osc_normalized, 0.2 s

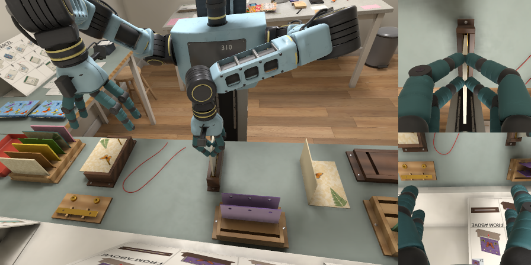R 531 -190 366, 0 0 -100, 0 100 0, 112, tips 19 -66 131, 19 66 131, -19 66 131, -19 -66 131. L 418 7 160, -4 1 -100, 0 -100 -1, 0, tips 19 8 130, 19 -7 131, -19 -7 131, -19 8 131. Base. Camera 850 112 643, -70 -22 -68, -17 98 -13

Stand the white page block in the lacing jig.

[0.002, -0.001, -0.001, 0.000, 0.000, 0.000, -1.00, 0.000, 0.000, 0.000, 0.000, 0.000, 0.000, 0.000, 0.000, 0.000, 0.000, 0.000, 0.000, 0.005, -0.004, -0.017, 0.000, 0.000, 0.000, 1.00, 0.000, 0.000, 0.000, 0.000, 0.000, 0.000, 0.000, 0.000, 0.000, 0.000, 0.000, 0.000, 0.000, 0.000, 0.000]
